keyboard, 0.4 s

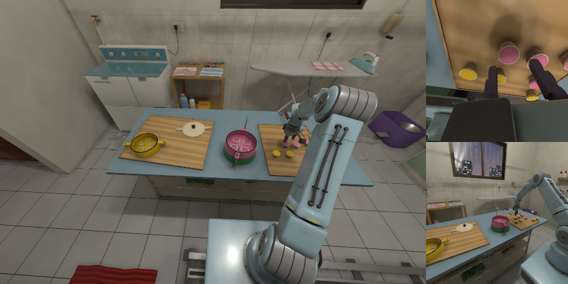R 419 595 557, 0 100 -2, 91 1 41, 51. Base. Camera 675, 0 74 67, 100 0 0

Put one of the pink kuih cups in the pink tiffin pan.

> f12 w1 i1 q2
